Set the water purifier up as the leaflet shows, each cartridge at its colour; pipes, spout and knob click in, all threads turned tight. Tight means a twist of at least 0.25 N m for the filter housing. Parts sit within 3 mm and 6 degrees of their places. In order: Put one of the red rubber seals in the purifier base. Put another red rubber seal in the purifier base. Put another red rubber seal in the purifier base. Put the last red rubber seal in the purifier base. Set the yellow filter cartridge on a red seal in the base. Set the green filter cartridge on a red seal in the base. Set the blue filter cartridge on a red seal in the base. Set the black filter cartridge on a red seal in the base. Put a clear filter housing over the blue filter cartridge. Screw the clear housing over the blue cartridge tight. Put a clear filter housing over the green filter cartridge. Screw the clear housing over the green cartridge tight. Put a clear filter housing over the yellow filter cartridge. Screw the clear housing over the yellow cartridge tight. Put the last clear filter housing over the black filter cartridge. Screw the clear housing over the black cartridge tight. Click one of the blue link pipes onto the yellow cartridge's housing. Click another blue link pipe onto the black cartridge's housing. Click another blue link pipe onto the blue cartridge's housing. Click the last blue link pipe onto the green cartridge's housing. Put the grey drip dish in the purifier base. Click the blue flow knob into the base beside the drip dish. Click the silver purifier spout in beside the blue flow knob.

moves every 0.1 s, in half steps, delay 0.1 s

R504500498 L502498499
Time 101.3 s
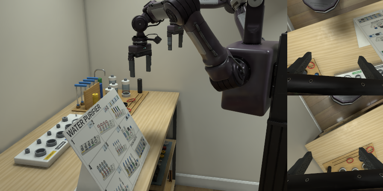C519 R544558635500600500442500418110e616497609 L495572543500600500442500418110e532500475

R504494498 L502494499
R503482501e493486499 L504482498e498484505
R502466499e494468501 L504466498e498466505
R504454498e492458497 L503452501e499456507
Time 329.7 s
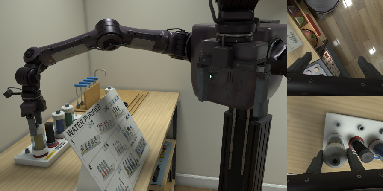C519 R395613485500600500508500600052e469523497 L542549377500600500568500427110e616477399

R504500501500610500500e496506507
R504500501500608500500e496506507
R504500501500608500500e496506507
R504500501500610500500
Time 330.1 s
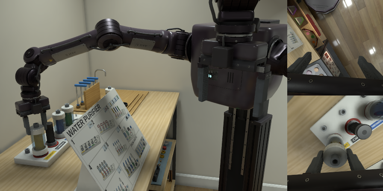C519 R395613485500600500585500552052e469523497 L542549377500600500568500427110e616478399

R504502501500602500510
R504502501500562500508
R504502501500522500500
hold
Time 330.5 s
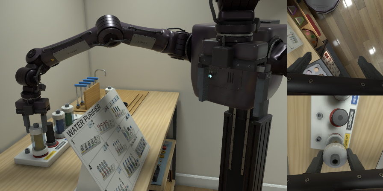C519 R395613485500600500600500495052e470520497 L542549377500600500568500427110e616478399

hold
hold
hold
hold
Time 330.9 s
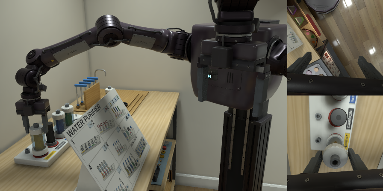C519 R395614485500600500600500495060e470520497 L542549377500600500568500427110e616478399

hold
hold
R502496501500454500500
R502496501500408500500
R504498501500392500500
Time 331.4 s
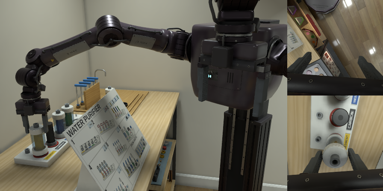C519 R394613485500600500598500519060e470522497 L542549377500600500568500427110e616478399

R504500501500390500500
R504498501500390500500
R504498501500392500500
R506498500500392500500
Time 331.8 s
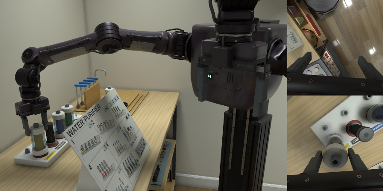C519 R394613485500600500551500586060e468528497 L542549377500600500568500427110e616478399

R507498502499392498500e491516513
R506498500499392498500e493506511
R506498500498392501500e499504502
R506498500498390501500e499504502
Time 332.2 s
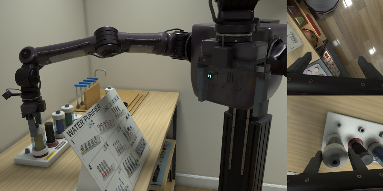C519 R394613485501600500481500598060e468529498 L542549377500600500568500427110e616477399

R506498500500390500500e497504505
R504496501500392500500e495504506
R504498501500392500500e495508504
R505498503500390500500e497506503
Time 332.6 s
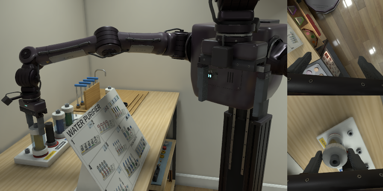C519 R394613485500600500415500552060e468529497 L542549377500600500568500427110e616477399

R507498502500390500500e499506502
R506498500498392501500e498508507
R506498500500392500500e497508505
R507498502500390500500e497506505
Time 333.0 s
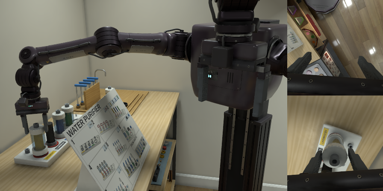C519 R394613485500600500408500462060e468530497 L542549377500600500568500427110e616477399

R506498500500390500500e498506507
R504498501500392500500e495506506
R507498502500392500500e499504502
R507498502500392500500e498506507
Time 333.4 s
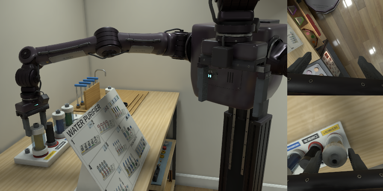C519 R394614485500600500457500410060e468530497 L542549377500600500568500427110e616477399

R506498500500392500500e497506505
R505498503500390500500e496506507
R506498500500398500500e497506505
R506498500500438500500
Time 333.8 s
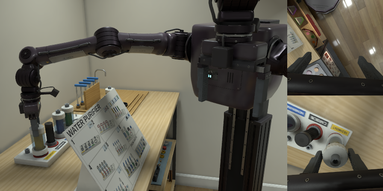C519 R394614485500600500538500407060e468530497 L542549377500600500568500427110e616478399

R506498500500478500500
hold
R507498502500500500460
R507498502500502500460
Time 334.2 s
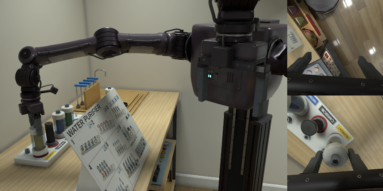C519 R394614485500600500562500422060e468530498 L542549377500600500568500427110e616477399

R506498500500502500460
hold
R505498503501500502460
R505498503501500502490
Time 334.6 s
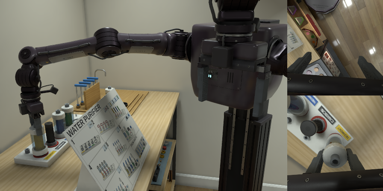C519 R395614485500600500562500421052e468530498 L542549377500600500568500427110e616477399

R505498503500500500490
R505498503500500500490
hold
hold
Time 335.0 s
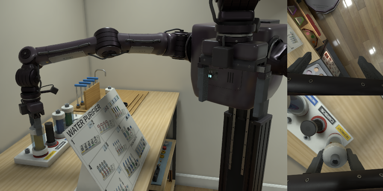C519 R395614485500600500562500421052e468530498 L542549377500600500568500427110e616477399

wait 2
R504498501501546502500
R504498501501592502500
R504498501501608502500e504476501
R505498503500608500500
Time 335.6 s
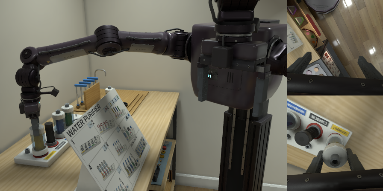C519 R394614485500600500522500402052e468528497 L542549377500600500568500427110e616477399

R505498503500608500500e499492504
R505498503502610499500e498504501
R504498501502610499500e497508503
R504498501502610499500e497508503
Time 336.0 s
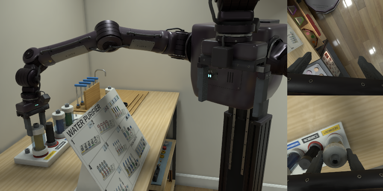C519 R394614485500600500442500419052e469524496 L542549377500600500568500427110e616477399

R504498501502608499500e497502505
R504498501502608499500e496504507
R504498501502608499500e495510506
R504498501502608499500e495510506
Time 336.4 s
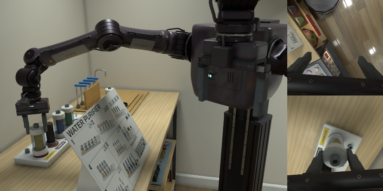C519 R395614485500600500401500488052e469524496 L542549377500600500568500427110e616477399

R504498501500610500500e496508507
R504498501500610500500e496506507
R504498501500608500500e495508510
R504498501500608500500e495510506
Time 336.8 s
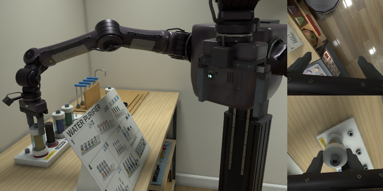C519 R395614485500600500432500573052e469524496 L542549377500600500568500427110e616477399

R504498501500608500500e495508510
R504498501500610500500e495506510
R502498501500610500500e495506510
R502498501500608500500e495510506
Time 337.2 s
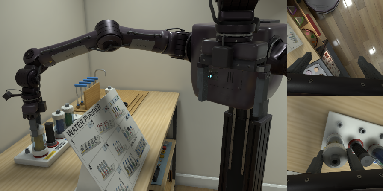C519 R395614485500600500508500600052e469524497 L542549377500600500568500427110e616477399

R502498501500608500500e497508503
R502498501500610500500e497502505
R502498501500610500500e497502505
R502498501500610500500e497502505
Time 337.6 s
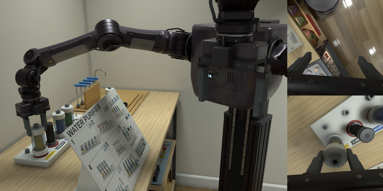C519 R395614485500600500573500569052e469524497 L542549377500600500568500427110e616477399

R502498501500610500500
R502498501500602500510
R503498503500562500508
R503498503500522500500
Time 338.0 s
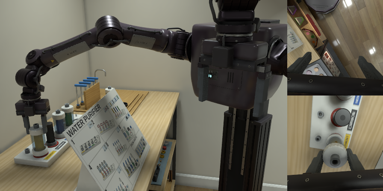C519 R395614485500600500600500497052e470520498 L542549377500600500568500427110e616477399

hold
hold
hold
R506496498
hold
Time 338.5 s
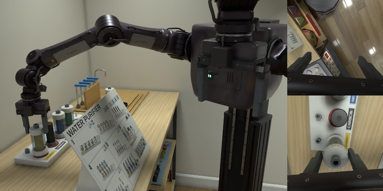C519 R394614486500600500600500495060e470520498 L542549377500600500568500427110e616477399

hold
hold
R504498501500454500500
R504498501500406500500
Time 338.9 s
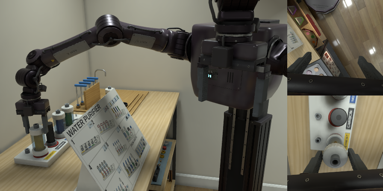C519 R395614485500600500600500500060e470520498 L542549377500600500568500427110e616477399

R504500501500392500500
R504498501500392500500
R504498501498392501500
R504498501498390501500
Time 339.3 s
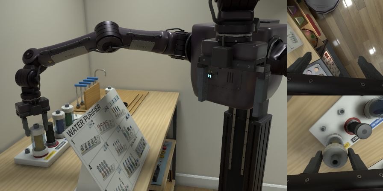C519 R394614485500600500568500573060e469525497 L542549377500600500568500427110e616477399

R505498503500390500500
R504498501500392500500e493520511
R506498500500392500500
R506498500500392500500e497506503
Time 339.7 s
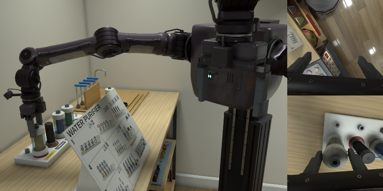C519 R394614485500600500481500598060e468531498 L542549377500600500568500427110e616478399

R507498502500392500500e499500502
R506496500498392501500e499502502
R506498500500392500500e497506505
R507498502500390500500e497506505
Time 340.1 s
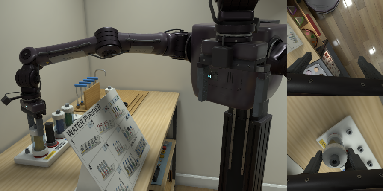C519 R394614485500600500415500552060e468530497 L542549377500600500568500427110e616477399

R505498503500390500500e497506505
R507498502500392500500e499504504
R506498500500392500500e497508505
R506498500500390500500e497506505
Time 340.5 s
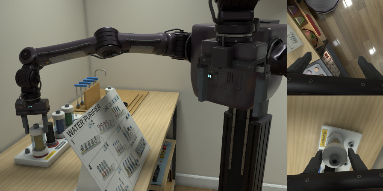C519 R394614485500600500402500482060e468530497 L542549377500600500568500427110e616478399

R506498500500390500500e500502506
R506496500498392501500e500502506
R507498502500392500500e498510507
R505498503500392500500e494510508
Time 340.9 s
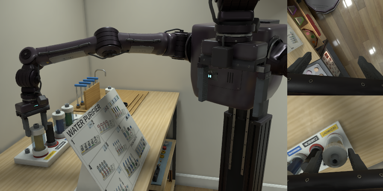C519 R394614485500600500457500410060e468530497 L542549377500600500568500427110e616477399

R504498501500390500500e496504507
R504498501500390500500e495504506
R506498500500392500500e497504503
R507498502500398500500
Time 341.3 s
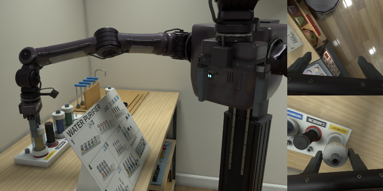C519 R394614485500600500538500407060e468530497 L542549377500600500568500427110e616477399

R506498500500436500500
hold
hold
R507496502500500500460
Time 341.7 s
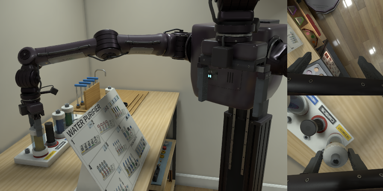C519 R394614485500600500562500422060e467532498 L542549377500600500568500427110e616478399

R507496502500500500460
R506498500500502500460
hold
R505498503501500502460
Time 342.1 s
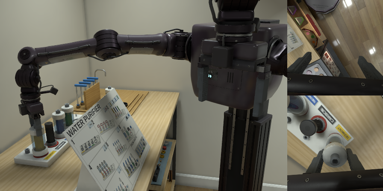C519 R394614485500600500562500421052e467532499 L542549377500600500568500427110e616478399

R505498503501500502490
R505498503500500500490
R505498503501500502490
hold
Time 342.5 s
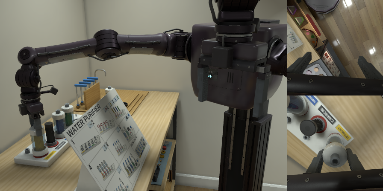C519 R394614485500600500562500422052e467532498 L542549377500600500568500427110e616478399

hold
hold
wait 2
R505498503500546500500e500488500
R505498503500592500500
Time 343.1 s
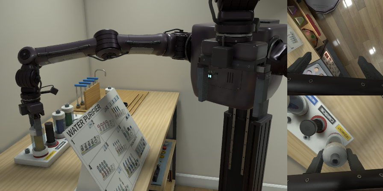C519 R394614485500600500559500419052e468530497 L542549377500600500568500427110e616478399

R505500503501608502500
R505500503500610500500
R507500502500610500500
R507500502502610499500e499498502
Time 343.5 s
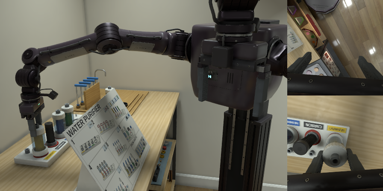C519 R394614485500600500491500400052e469526497 L542549377500600500568500427110e616478399

R506500500502610499500e495510506
R506500500502608499500e495510506
R506500500502608499500e495510506
R506500500500610500500e496508507
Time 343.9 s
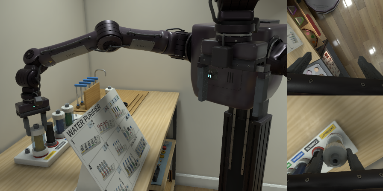C519 R394614485500600500414500449052e469524496 L542549377500600500568500427110e616477398

R504500501500608500500e496508507
R504500501500608500500e496510507
R504500499500610500500e496508507
R504500499500610500500e496508507
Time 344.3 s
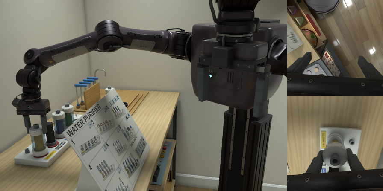C519 R395614485500600500404500529052e469524496 L542549377500600500568500427110e616478399

R504500499500608500500e496506507
R502500499500608500500e495506510
R502500499500608500500e495508510
R502500499500610500500e495510510
